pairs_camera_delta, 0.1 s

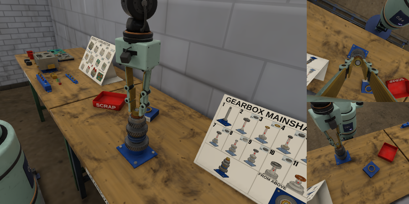R -59 18 674, -5 87 50, -85 -30 44, 33. Camera 578, 5 -87 -50

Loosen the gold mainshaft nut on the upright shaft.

position x=+0 y=+0 z=+0 rotation rx=+1.1 ry=-17.9 rz=-10.2 grip=-33
